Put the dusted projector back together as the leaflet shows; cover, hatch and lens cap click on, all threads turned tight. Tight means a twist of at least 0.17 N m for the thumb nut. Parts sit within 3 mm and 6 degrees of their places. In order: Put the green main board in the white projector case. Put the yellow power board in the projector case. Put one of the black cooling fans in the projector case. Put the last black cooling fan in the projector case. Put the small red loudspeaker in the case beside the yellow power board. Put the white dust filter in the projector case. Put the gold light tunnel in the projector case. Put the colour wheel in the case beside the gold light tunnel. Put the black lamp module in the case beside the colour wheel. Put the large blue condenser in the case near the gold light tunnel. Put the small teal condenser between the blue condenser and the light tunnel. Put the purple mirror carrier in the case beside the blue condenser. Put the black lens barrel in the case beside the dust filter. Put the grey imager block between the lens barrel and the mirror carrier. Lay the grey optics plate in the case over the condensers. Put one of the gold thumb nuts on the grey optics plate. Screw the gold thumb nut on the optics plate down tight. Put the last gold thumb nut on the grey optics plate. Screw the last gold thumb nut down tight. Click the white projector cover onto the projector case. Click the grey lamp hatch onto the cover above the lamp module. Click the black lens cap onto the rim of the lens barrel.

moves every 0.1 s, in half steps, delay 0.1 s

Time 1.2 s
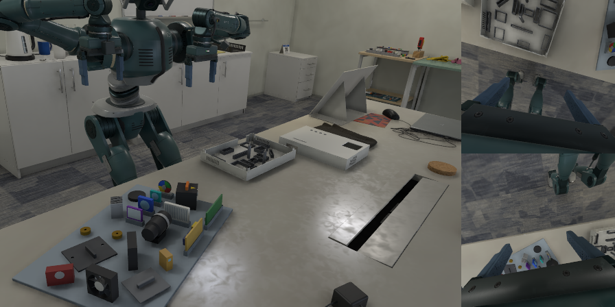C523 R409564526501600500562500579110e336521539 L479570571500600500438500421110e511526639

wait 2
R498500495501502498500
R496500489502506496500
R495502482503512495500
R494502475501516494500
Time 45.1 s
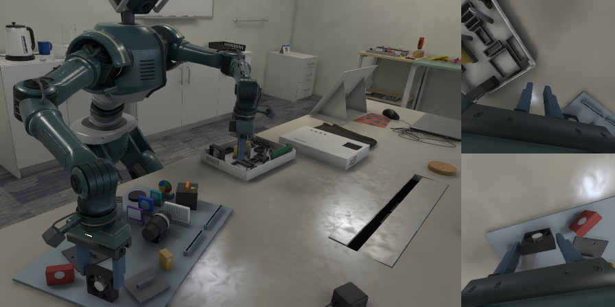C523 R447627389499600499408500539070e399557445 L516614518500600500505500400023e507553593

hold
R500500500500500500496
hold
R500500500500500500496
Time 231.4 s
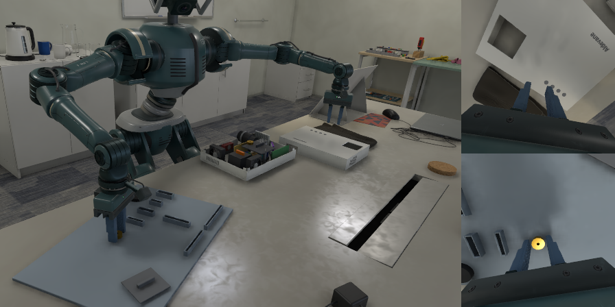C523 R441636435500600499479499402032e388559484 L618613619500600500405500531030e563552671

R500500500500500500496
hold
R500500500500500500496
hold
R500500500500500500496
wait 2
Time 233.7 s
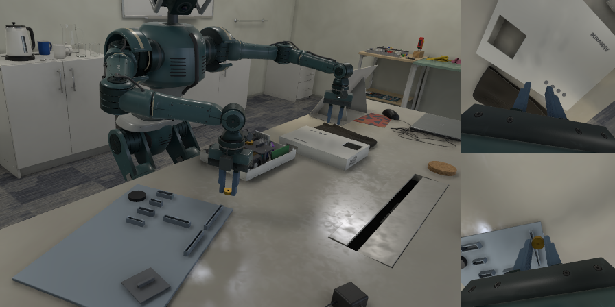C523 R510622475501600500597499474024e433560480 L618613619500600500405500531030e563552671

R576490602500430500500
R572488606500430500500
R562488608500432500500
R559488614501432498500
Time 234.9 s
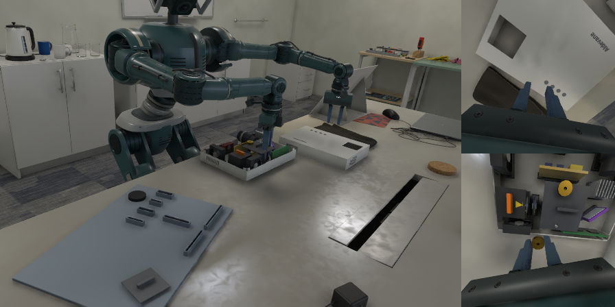C523 R541615546500600500534500594024e476558505 L618613619500600500405500531030e563552671

hold
R499500497500502500500
hold
R500500504500498500500
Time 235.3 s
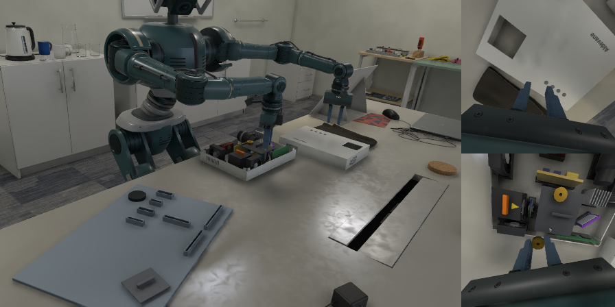C523 R541615547500600501531499595024e477558507 L618613619500600500405500531030e563552671

R503498530500484500500
R505494555500470500500
R503494546498476499500
hold
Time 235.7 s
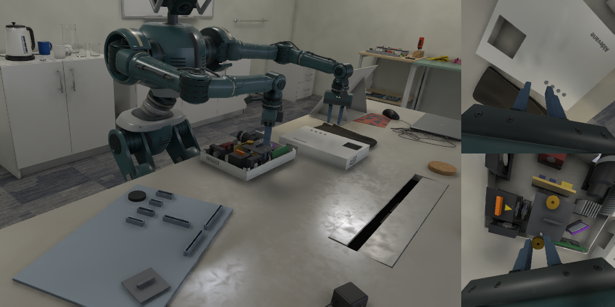C523 R542614555500600500518500598024e480558510 L618613619500600500405500531030e563552671

hold
hold
R500516500500500500492
R500530500497500501500
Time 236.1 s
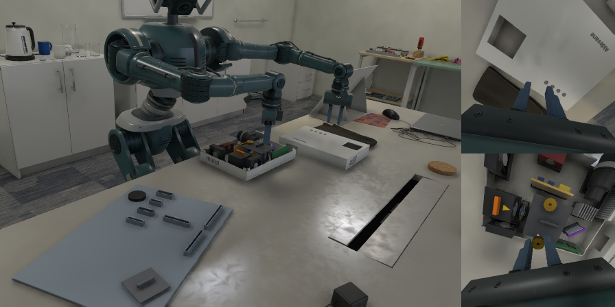C523 R542614555501600500517500599024e480558511 L618613619500600500405500531030e563552671

R501528498
R500514500
hold
hold
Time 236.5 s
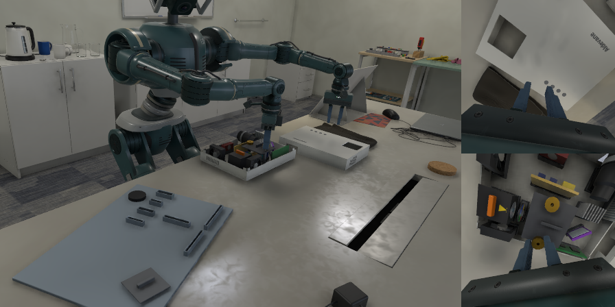C523 R542619555500600499517501599024e481560511 L618613619500600500405500531030e563552671

hold
R500502500501500498500
R500506500
R500508500
R502508501
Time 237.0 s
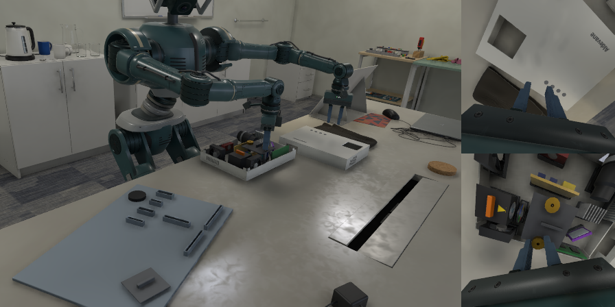C523 R542620555501600499517501599024e480560511 L618613619500600500405500531030e563552671

R502506501
R500506500
hold
hold
R500504500500546500500
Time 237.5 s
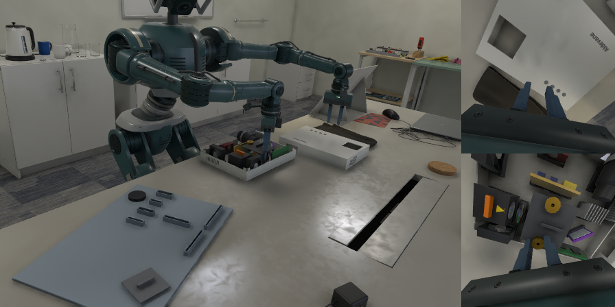C523 R542621555501600499517501599024e480561511 L618613619500600500405500531030e563552671

R500504500501592498500
R500504500501614498500
R500504500500616500500
R500504500500618500500
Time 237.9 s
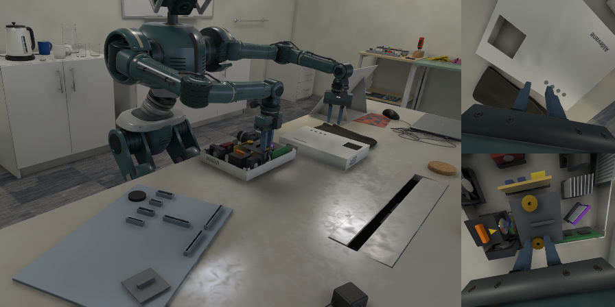C523 R542621555501600499571500571024e480562511 L618613619500600500405500531030e563552671

R500504500501618498500
R500504500501616498500
R500504500503616499500
R500504500503618499500
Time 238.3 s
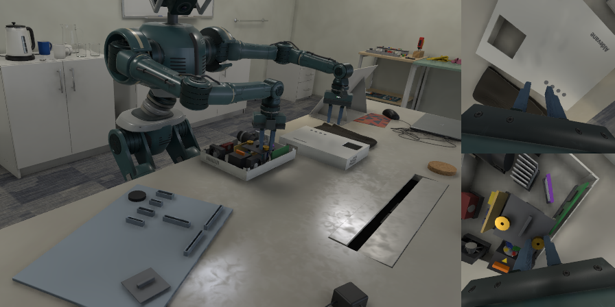C523 R542621555501600498600499496024e480563512 L618613619500600500405500531030e563552671

R500504500501618498500e498522504
R502504501500618500500
R502504501500618500500
R502502501501618498500
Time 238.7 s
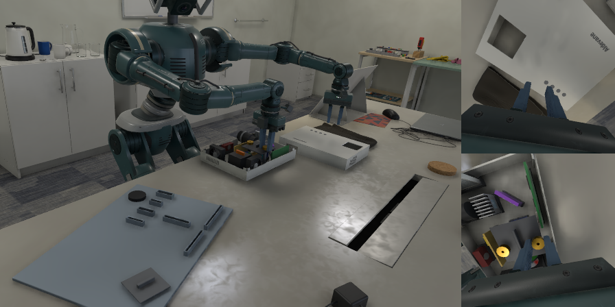C523 R542621555501600498564498423024e480566512 L618613619500600500405500531030e563552671

R502502501501616498500
R502502501501616498500
R502502501501616498500
R502502501501618498500
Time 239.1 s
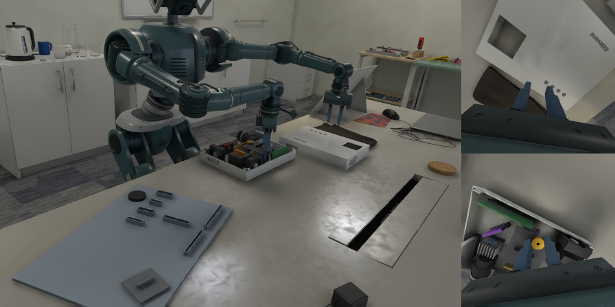C523 R542621555501600498487499401024e479569513 L618613619500600500405500531030e563552671

R502500501503618499500
R503498499503616499500e497524507
R503498499501616498500
R503496499501618498500
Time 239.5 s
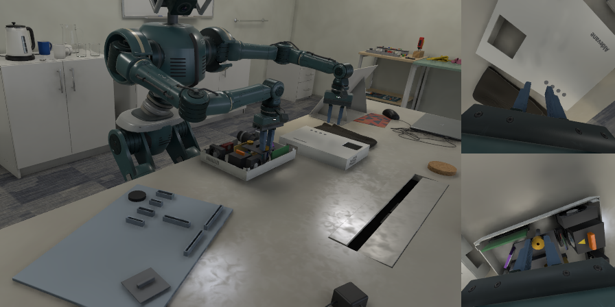C523 R542621555500600499418500443024e479573514 L618613619500600500405500531030e563552671

R503496499501608498500
R503496499501570498500
hold
hold
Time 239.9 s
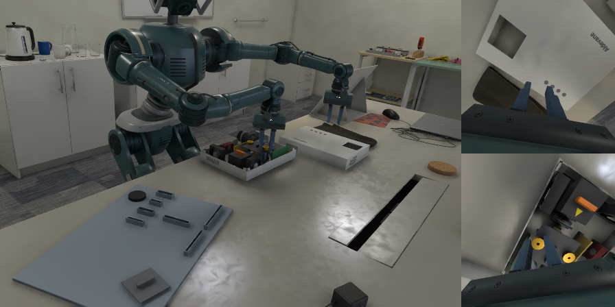C523 R542621556500600499400500502024e479576516 L618613619500600500405500531030e563552671

hold
R503498499501500498510
R503500499501492498508
R500502500498454499500
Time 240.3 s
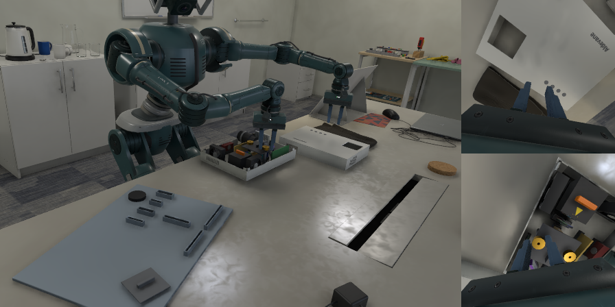C523 R542621555501600499400501502033e479576516 L618613619500600500405500531030e563552671

R498502499498412499500
R498500499500388500500
R500500500500384500500
R500500500500384500500
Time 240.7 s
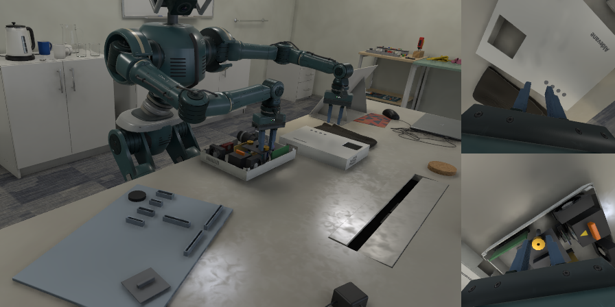C523 R542621555501600499417500444032e479574514 L618613619500600500405500531030e563552671

R500500500498384499500
R500500500497384501500
R500500500499384502500
R499500502500386500500e501494498
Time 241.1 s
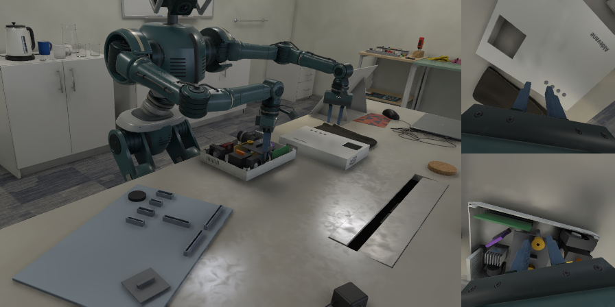C523 R542621555501600498486498401032e479569513 L618613619500600500405500531030e563552671

R500500500500384500500
R500500500500384500500
R500500500500384500500
R500500500500384500500
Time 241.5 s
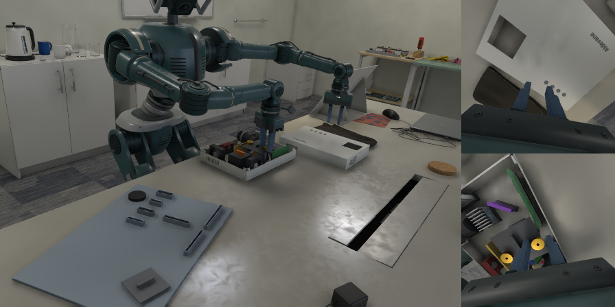C523 R542621555501600499564498423032e480567512 L618613619500600500405500531030e563552671

R500500500498384499500
R500500500498386499500
R499500502499384502500
R500500500499384502500
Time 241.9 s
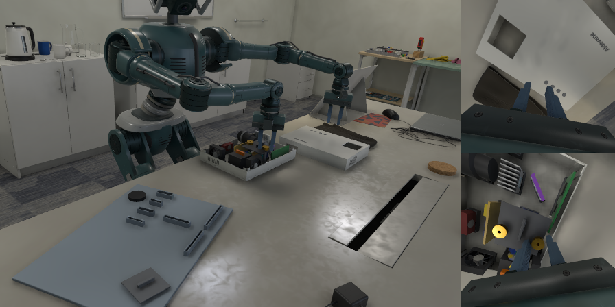C523 R542621555502600499600498495032e480564512 L618613619500600500405500531030e563552671

R500500500500384500500
R500500500500386500500
R500500500500384500500
R500500500500384500500
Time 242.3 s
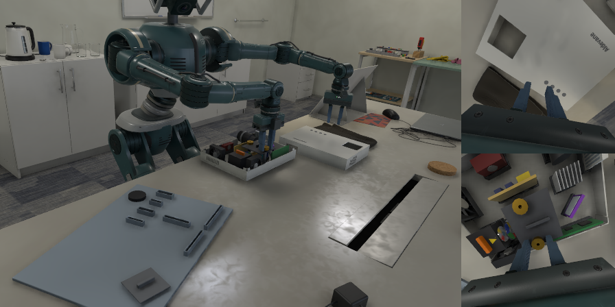C523 R542621555501600499571500570032e480562511 L618613619500600500405500531030e563552671

R500500500498392499500
R500500500498430499500
hold
hold
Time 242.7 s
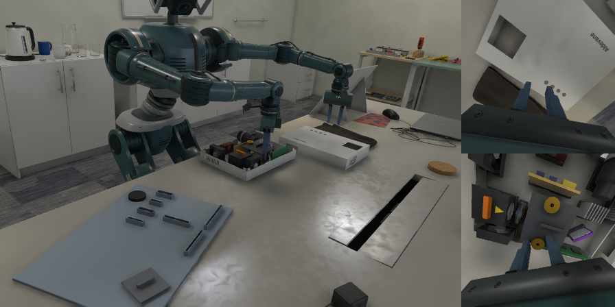C523 R542621555502600499517501599032e480560511 L618613619500600500405500531030e563552671

R500500500500500500492
hold
hold
R500500500500500500492
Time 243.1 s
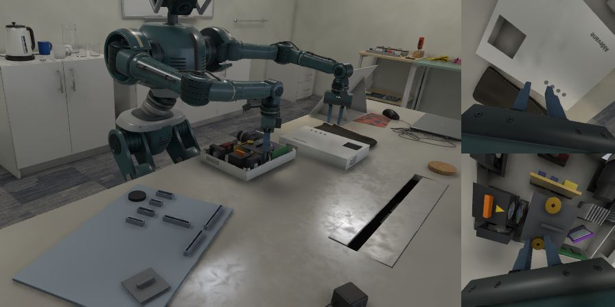C523 R542621555502600499517501599025e480560511 L618613619500600500405500531030e563552671

hold
hold
R500500500500508500500
R500500500502546501500
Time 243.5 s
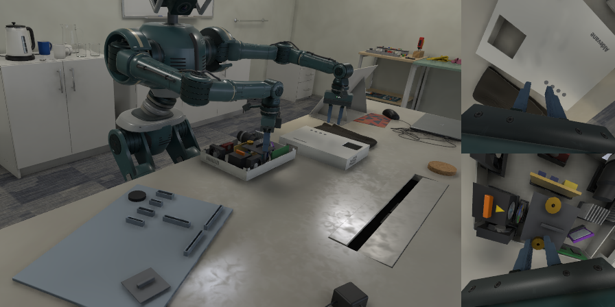C523 R542621555502600499517501599024e480560511 L618613619500600500405500531030e563552671

R500500500502588501500
R500500500500610500500e497514501
R500500500500614500500
R500500500503616499500
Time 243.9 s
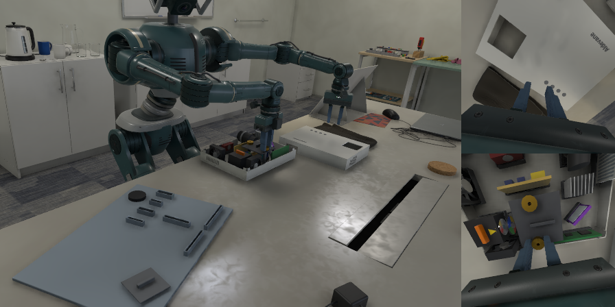C523 R542621555501600498571500570024e480561511 L618613619500600500405500531030e563552671

R500500500501616498500
R500498500501616498500
R500498500501616498500
R500498500503616499500
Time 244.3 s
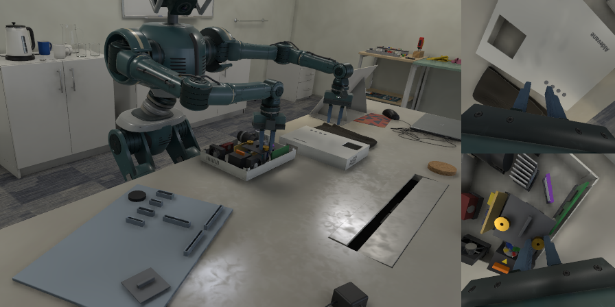C523 R542621555501600498600499495024e480563512 L618613619500600500405500531030e563552671

R502498501501616498500
R500498500501616498500
R500498500500616500500e496518503
R500498500500614500500
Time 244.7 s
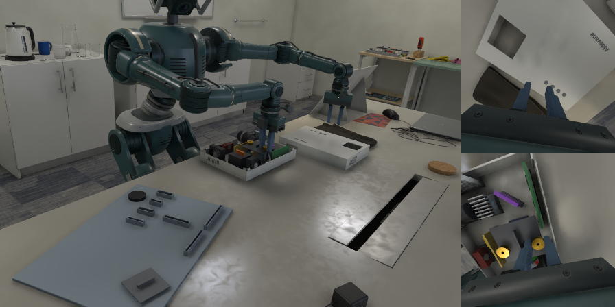C523 R542621555501600499564498423024e480565512 L618613619500600500405500531030e563552671

R500498500501616498500
R500498500501616498500
R500498500500618500500
R500498500502616501500
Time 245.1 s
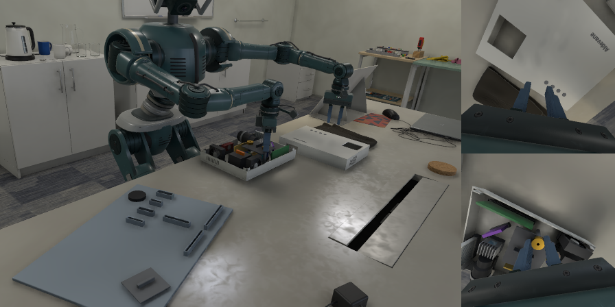C523 R542621555501600499486499401024e479569512 L618613619500600500405500531030e563552671

R500498500503616499500
R500498500501614498500e497522507
R500498500500616500500
R501498498502616501500
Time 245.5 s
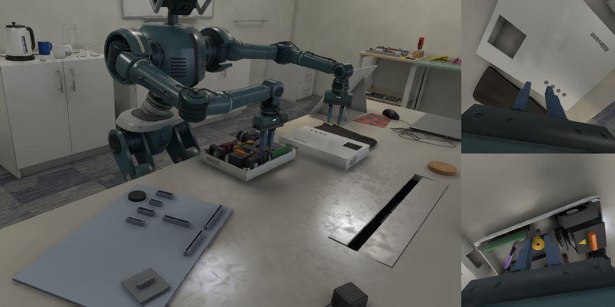C523 R542621555501600499417500444024e479573514 L618613619500600500405500531030e563552671

R501498498503608499500
R501498498501570498500
hold
hold
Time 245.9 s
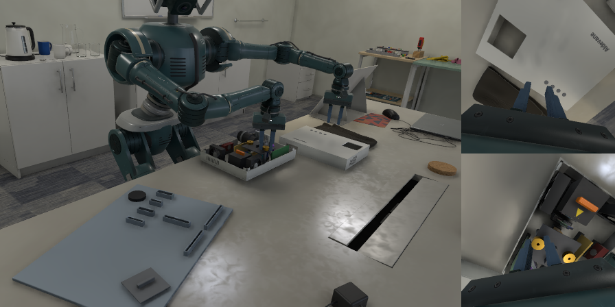C523 R542621555501600499400501502024e478576515 L618613619500600500405500531030e563552671

R501498498500500500500
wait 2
R501498498498500499510
R501498498498500499508
R500500500
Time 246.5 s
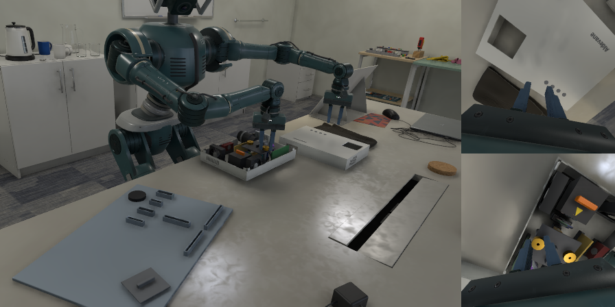C523 R542621555501600499400501503027e478576515 L618613619500600500405500531030e563552671

R499502502
R499502502500490500500
R499500502500452500500
R500500500500412500500
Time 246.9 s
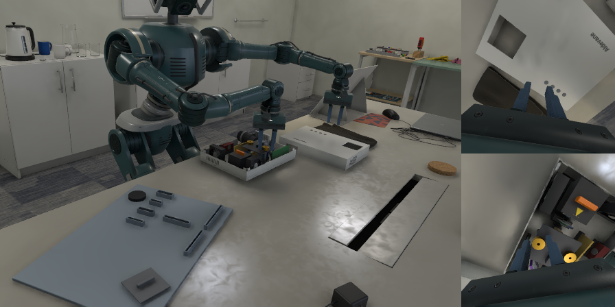C523 R542621555501600499400501500032e478576515 L618613619500600500405500531030e563552671

R501500498499390502500
R500500500499386502500
R499500502500384500500
R500500500500384500500
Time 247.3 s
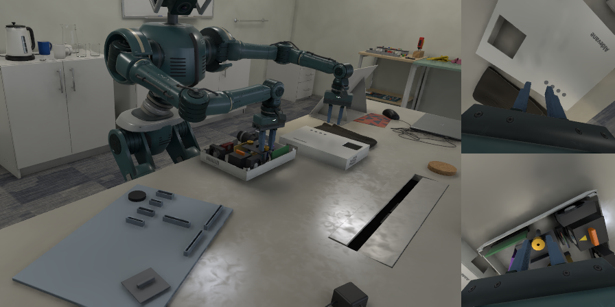C523 R542621555501600499424500435032e479572514 L618613619500600500405500531030e563552671

R501500498498384499500
R500498500500386500500e502490496
R499500502500386500500
R500500500500384500500
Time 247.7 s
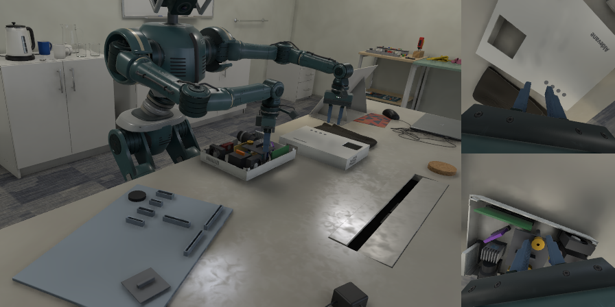C523 R542621555501600499496499400032e479569513 L618613619500600500405500531030e563552671

R500500500498384499500
R500500500498384499500
R500500500500384500500
R500500500499384502500
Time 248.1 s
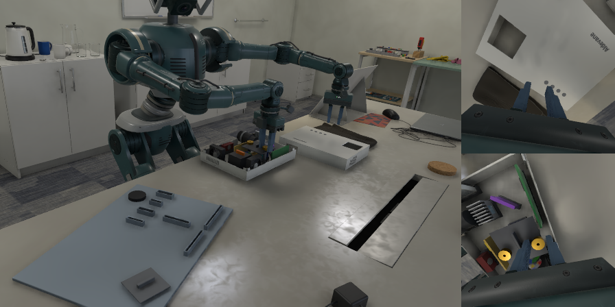C523 R542621555502600499571498430032e480566512 L618613619500600500405500531030e563552671

R500500500499384502500
R500500500500386500500
R500500500500386500500
R500500500498384499500
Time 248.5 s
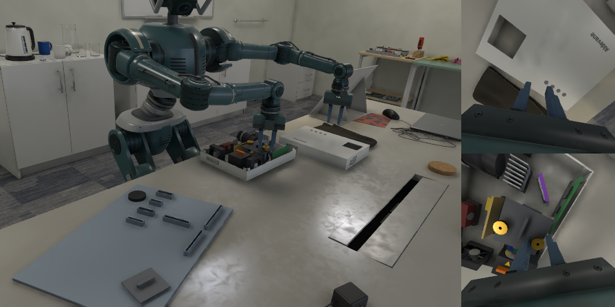C523 R542621555501600499600499505032e480563511 L618613619500600500405500531030e563552671

R500500500498384499500
R499500502500386500500
R500500500499386502500
R500500500499392502500
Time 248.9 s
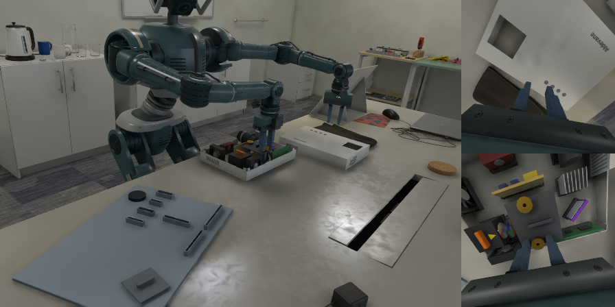C523 R542621555502600499564500577032e480561511 L618613619500600500405500531030e563552671

R500500500500430500500
hold
R500500500500496500500
R500500500500500500492
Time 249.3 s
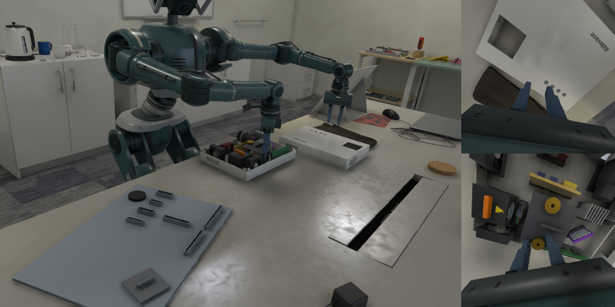C523 R542621555501600499517501599032e480560511 L618613619500600500405500531030e563552671

hold
hold
R502500501500500500492
hold
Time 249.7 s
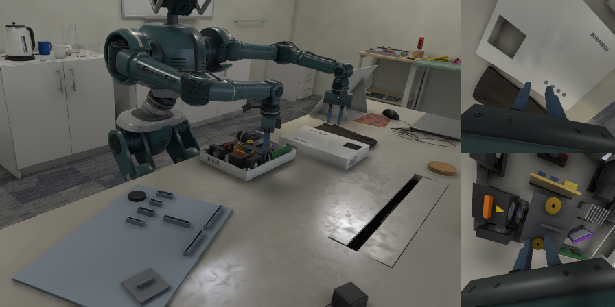C523 R542621555501600499517501599024e480560511 L618613619500600500405500531030e563552671

hold
R500500500500508500500
R500500500500546500492
R500500500500588500500
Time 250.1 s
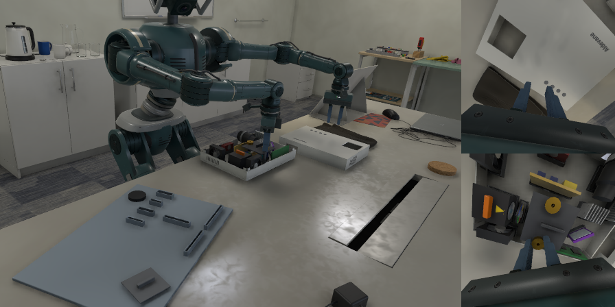C523 R542621555501600499519501598022e480560511 L618613619500600500405500531030e563552671

R500500500500612500500e497514501
R500500500500616500500
R500500500500614500500
R500500500501616498500
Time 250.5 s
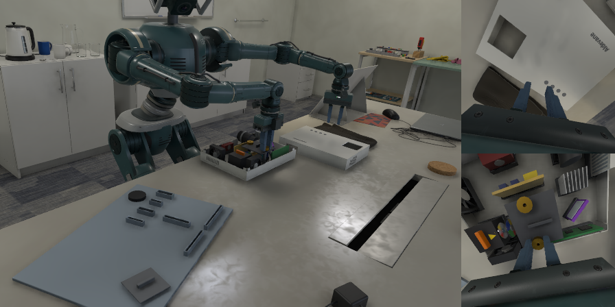C523 R542621555501600499578500562022e480562511 L618613619500600500405500531030e563552671

R500500500501616498500
R500500500501616498500
R500498500501616498500
R500498500501616498500
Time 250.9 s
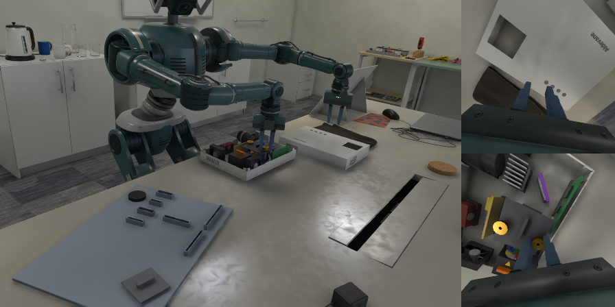C523 R542621555501600498599499484022e480564512 L618613619500600500405500531030e563552671

R500498500501614498500e498520504
R500498500501616498500
R500498500501616498500
R500498500501616498500
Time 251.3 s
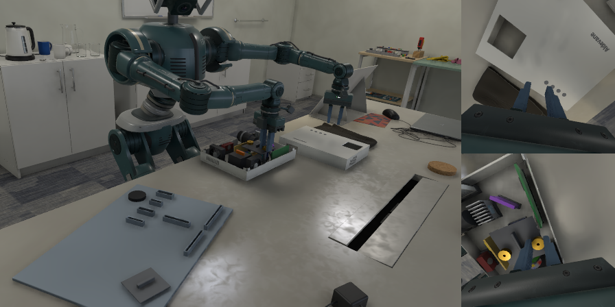C523 R542621555501600498555498417022e480567512 L618613619500600500405500531030e563552671

R500498500501616498500
R500498500501616498500
R500498500501614498500
R500498500501616498500
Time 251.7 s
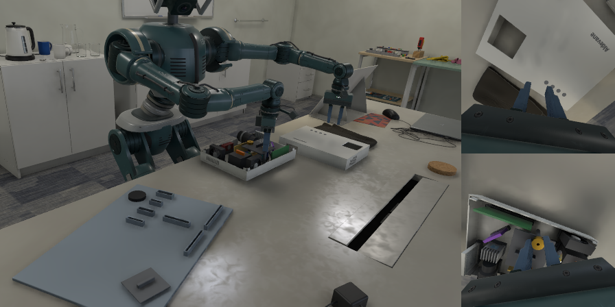C523 R542621555501600498476499403022e479570513 L618613619500600500405500531030e563552671

R500498500503616499500
R500498500503616499500
R500498500501618498500e496526509
R501498498501610498500
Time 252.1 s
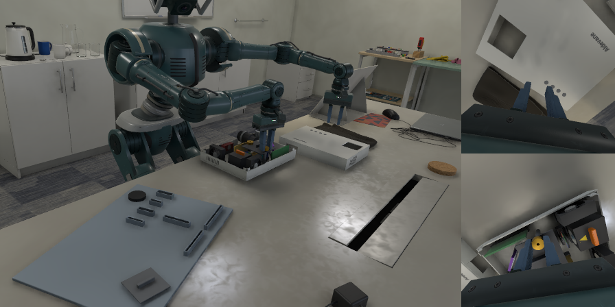C523 R542621555501600499412500452022e479573514 L618613619500600500405500531030e563552671

R501498498501570498500
R501498498501528498500
hold
hold
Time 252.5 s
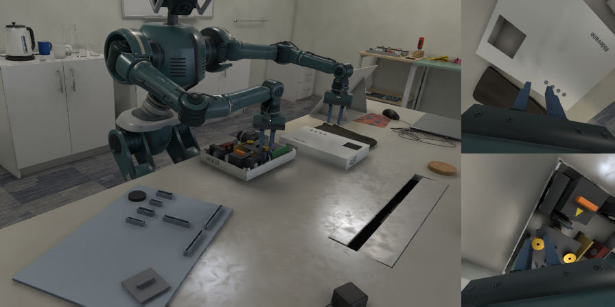C523 R542621555501600499400501502022e478577515 L618613619500600500405500531030e563552671

R501498498500500500510
hold
hold
hold
